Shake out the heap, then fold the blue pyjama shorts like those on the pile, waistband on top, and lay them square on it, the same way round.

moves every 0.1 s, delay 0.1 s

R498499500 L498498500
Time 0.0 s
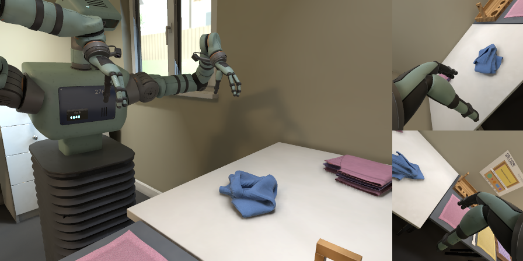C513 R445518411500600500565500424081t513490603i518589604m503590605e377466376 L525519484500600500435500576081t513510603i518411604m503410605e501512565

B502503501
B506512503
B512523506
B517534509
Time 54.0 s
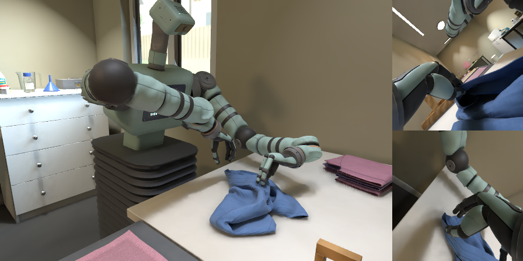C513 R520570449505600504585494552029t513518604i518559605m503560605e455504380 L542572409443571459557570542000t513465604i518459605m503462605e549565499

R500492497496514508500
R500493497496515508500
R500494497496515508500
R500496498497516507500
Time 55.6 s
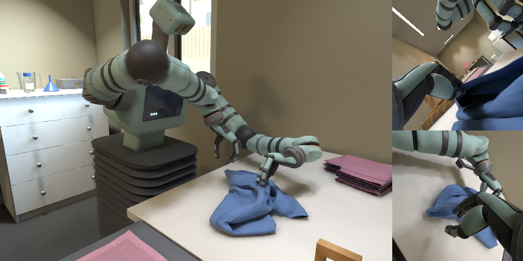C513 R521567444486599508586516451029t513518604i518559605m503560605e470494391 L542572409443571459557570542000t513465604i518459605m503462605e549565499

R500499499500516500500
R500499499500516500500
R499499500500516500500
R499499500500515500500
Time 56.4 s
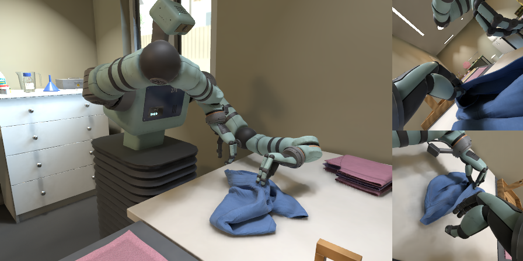C513 R521567443491599514553517417029t513518604i518559605m503560605e476494397 L542572409443571459557570542000t513465604i518459605m503462605e549565499

R499499500500512500500
R499499500500511500500
R499499500500510500500
R499499500500510500500
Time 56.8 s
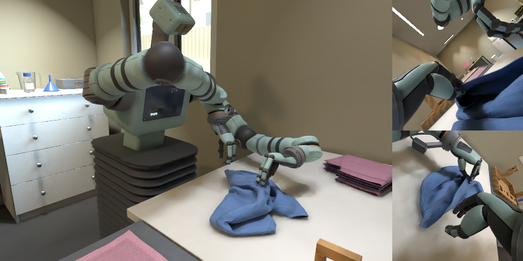C513 R521568443493599516538517409029t513518604i518559605m503560605e478495399 L542572409443571459557570542000t513465604i518459605m503462605e549565499

R499499500500509500500
hold
R499499501
hold
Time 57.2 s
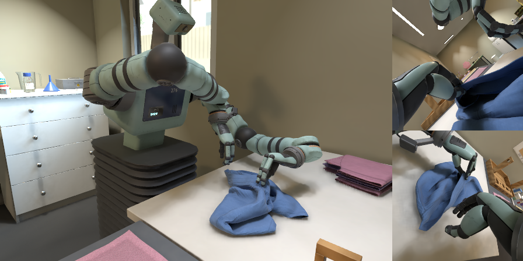C513 R521568443495598517528517406029t513518604i518559605m503560605e479495400 L542572409443571459557570542000t513465604i518459605m503462605e549565499

hold
R499498501500504500500t500497500i500504500m500503500
R500498501500508500500t500495500i500506500m500506500
R500498501500510500500t500495500e502506500
R500498501500510500500
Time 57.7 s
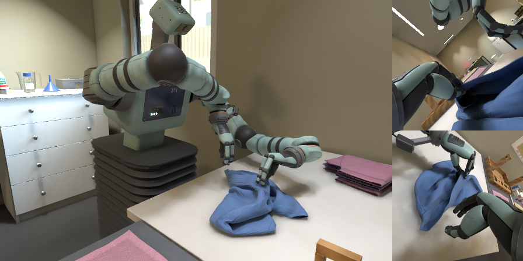C513 R521568443496598517522517404033t513516604i518562605m503563605e480495400 L542572409443571459557570542000t513465604i518459605m503462605e549565499

R501498501500510500500
R501498501500511499500
R500499501500511499500
R500499501501512500500
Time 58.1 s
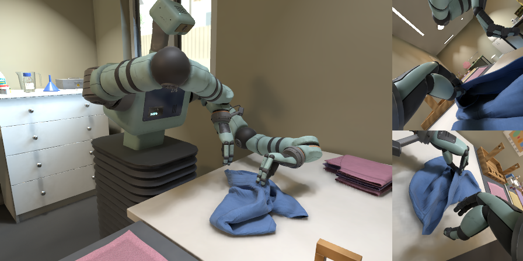C513 R522567444499598517507517402040t513513604i518565605m503566605e482497402 L542572409443571459557570542000t513465604i518459605m503462605e549565499

R500498501501512500500
R501498501500513500500
R501498502500514500500
R501498502500514499500
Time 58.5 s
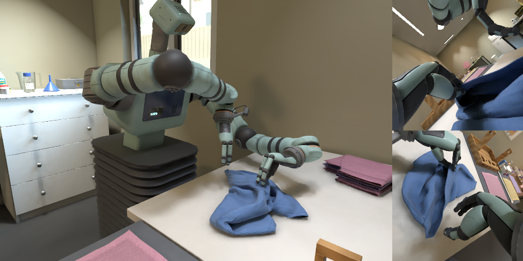C513 R523567444502598518488518402040t513513604i518565605m503566605e483498403 L542572409443571459557570542000t513465604i518459605m503462605e549565499

R501498501500514499500
R501498501501515500500
R501499501501515500500
R501499502500515500500e503509502
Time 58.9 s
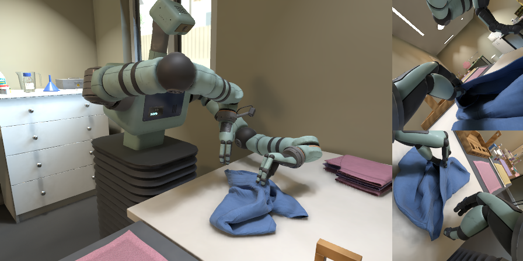C513 R524567444507598518466519408040t513513604i518565605m503566605e485500404 L542572409443571459557570542000t513465604i518459605m503462605e549565499

R501498502500516500500
R501498502501517499500
R501499502501517499500
R501499501500517500500
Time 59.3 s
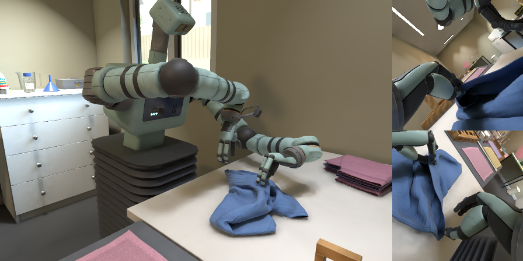C513 R525567445512598516444520419040t513513604i518565605m503566605e486503405 L542572409443571459557570542000t513465604i518459605m503462605e549565499

R502498501500517500500
R502499502500517499500
R501499502500518499500
R501499502500518499500e500514499
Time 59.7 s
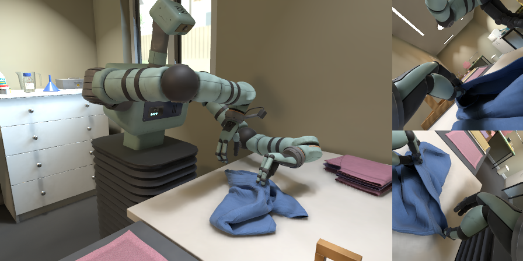C513 R526567446516598513425520437040t513513604i518565605m503566605e487507406 L542572409443571459557570542000t513465604i518459605m503462605e549565499

R502499502501518499500
R502500502501518499500
R502500502500518499500
R502499502500518499500
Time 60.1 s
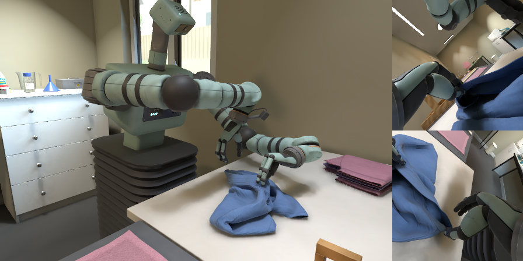C513 R528567446520598508411522461040t513513604i518565605m503566605e487512406 L542572409443571459557570542000t513465604i518459605m503462605e549565499

R502500502500518499500
R503500502500519499500
R502500502500519499500
R502500502500518499500
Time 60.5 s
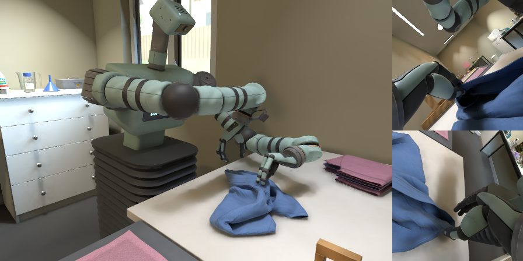C513 R529568447523597502403523488040t513513604i518565605m503566605e487517406 L542572409443571459557570542000t513465604i518459605m503462605e549565499

R502501503500518499500
R502500503500518499500
R502500502500518499500
R501500501500518499500
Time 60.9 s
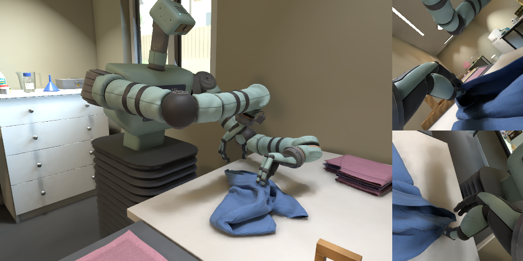C513 R531568448523597495404524516040t513513604i518565605m503566605e486522406 L542572409443571459557570542000t513465604i518459605m503462605e549565499

R501500501500518499500
R501501502500518500500
R501501502500517500500
R501501501500517499500
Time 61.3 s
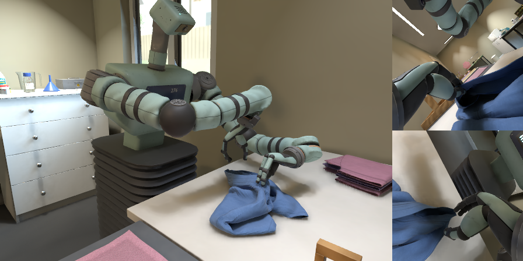C513 R532569448522597489412524542040t513513604i518565605m503566605e485528406 L542572409443571459557570542000t513465604i518459605m503462605e549565499

R501501501500517499500
R501501502500516500500
R501501502500516500500
R500501501500516499500
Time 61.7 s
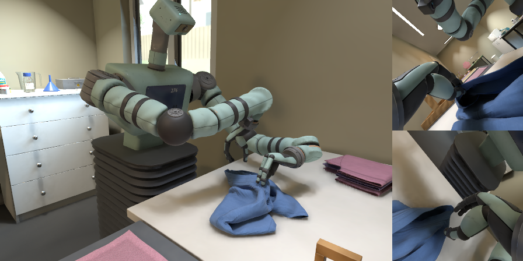C513 R533570448518597483426525563040t513513604i518565605m503566605e483533406 L542572409443571459557570542000t513465604i518459605m503462605e549565499

R500501501500515499500
R501501501500514500500e497504498
R501501501499514500500
R500501501499514500500
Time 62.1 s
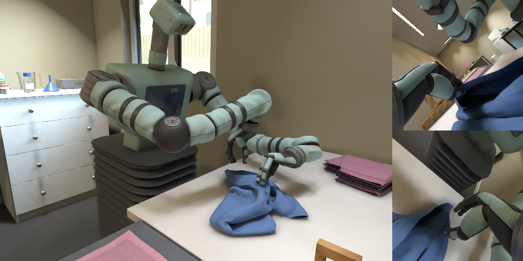C513 R533571449514597480443525579040t513513604i518565605m503566605e482537406 L542572409443571459557570542000t513465604i518459605m503462605e549565499

R500501501500514499500
R500501501500513499500
R500501501500512500500
R500501501500512500500
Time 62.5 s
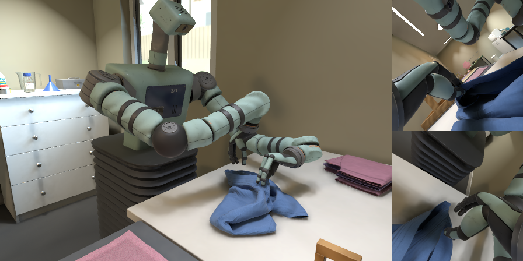C513 R534573449510597476462526589040t513513604i518565605m503566605e480541406 L542572409443571459557570542000t513465604i518459605m503462605e549565499

R500501501500511499500e496502498
R500501501500511500500
R500501500500511500500
R500501500500510499500 Li497520489
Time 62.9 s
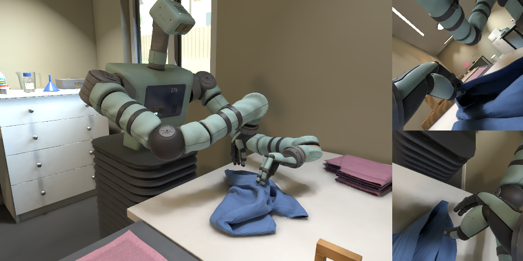C513 R534574449505597475478526594040t513513604i518565605m503566605e478543406 L542571409443571459557570542000t513465604i518459605m503462605e549565499

R500501500500509499500
R499500501500508500500
R499499501e500500498 Lt504472485
R499499500500501500500e501497498
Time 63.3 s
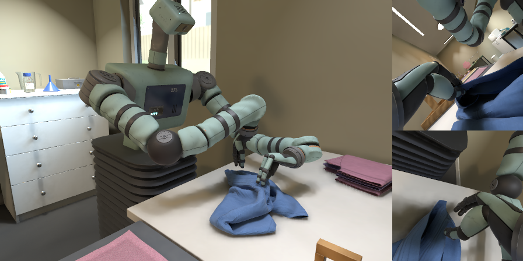C513 R534575449502597474492526596040t513513604i518565605m503566605e477546406 L542572409443571459557570542000t513465604i518459605m503463605e549565499

R499499500
hold
hold
hold
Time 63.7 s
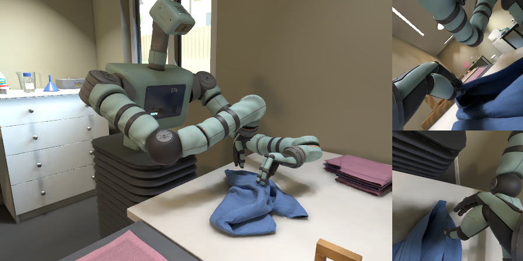C513 R534575449502597474493526596040t513513604i518565605m503566605e477546406 L542572409443571459557570542000t513465604i518459605m503463605e549565499

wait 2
R498502501
R497505501
R497508500
R496510500
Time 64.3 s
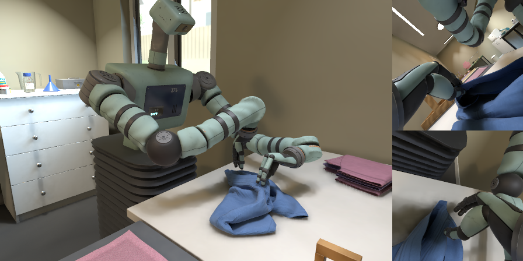C513 R534576449502597474493526596040t513513604i518565605m503566605e476547406 L542572409443571459557570542000t513465604i518459605m503463605e549565499

R496510501
R496510501
R497508500e497501497
R497506500e498498496
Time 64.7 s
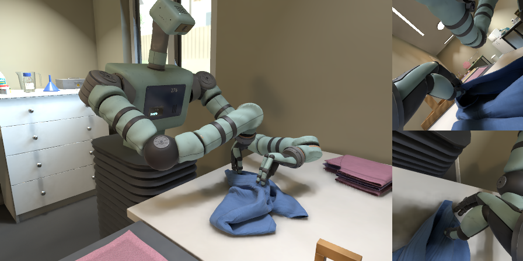C513 R533581449502597474493526596040t513513604i518565605m503566605e475550406 L542572409443571459557570542000t513465604i518459605m503463605e549565499

R498503500
R499500500
hold
hold
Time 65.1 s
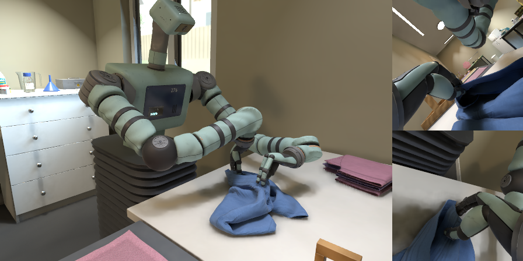C513 R532583449502597474493526596040t513513604i518565605m503566605e474549405 L542572409443571459557570542000t513465604i518459605m503463605e549565499

hold
Rt500506500i500495500m500495500
hold
R499499501i500495500m500495500
Rt500504500i500495500m500495500
Rt500504500i500495500m500495500
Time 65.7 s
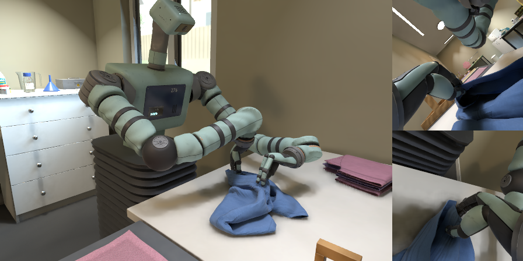C513 R532584449502597474493526596029t513519604i518560605m503561605e474549405 L542572409443571459557570542000t513465604i518459605m503463605e549565499

Ri500495500m500495500
Rt500504500i500495500m500495500
Rt500504500i500495500m500495500
Rt500504500i500495500m500495500
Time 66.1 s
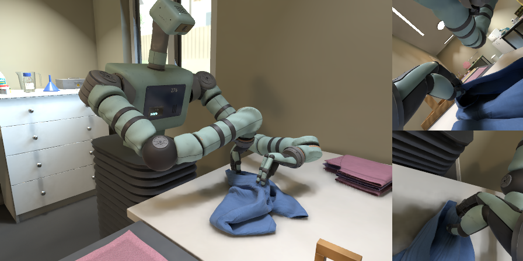C513 R532584449502597474493526596019t513522604i518554605m503555605e474549405 L542572409443571459557570542000t513465604i518459605m503463605e549565499

Rt500504500i500495500m500495500
Rt500504500i500494500m500495500
Rt500504500i500494500m500495500
Rt500504500i500494500m500495500
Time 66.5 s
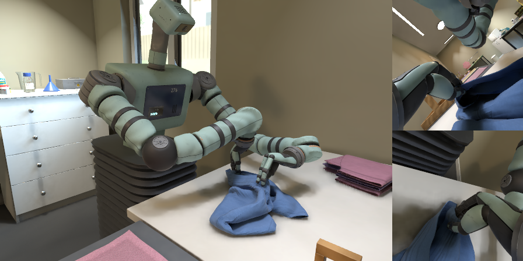C513 R532584449502597474493526596009t513527604i518548606m503549605e474549405 L542572409443571459557570542000t513465604i518459605m503463605e549565499

Rt500505500i500494499m500495500
Rt500505500i500494499m500495500
Rt500505500i500494499m500495500
Rt500507500m500494500
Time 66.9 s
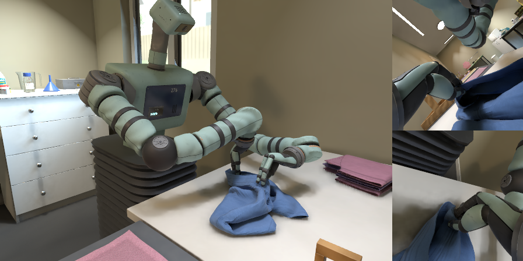C513 R532584449502597474493526596002t513530605i518543606m503544606e474549405 L542572409443571459557570542000t513465604i518459605m503463605e549565499

Rt500504499i500498499m500498499
Rt501517494i499490496m501494496
Rt503528488i497482492m501490494
Rt504534483i496478488m502487493
hold
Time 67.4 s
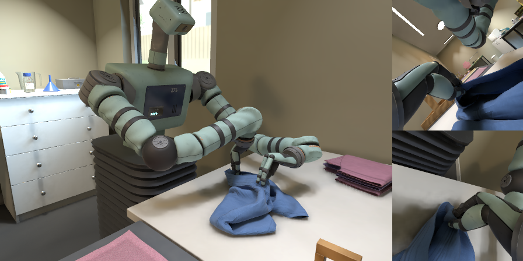C513 R532584449502597474493526596000t513530606i519542606m502543606e474549405 L542572409443571459557570542000t513465604i518459605m503463605e549565499

hold
Rt504533483
hold
R499499501i496478488
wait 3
R499499501
hold
hold
R499499501
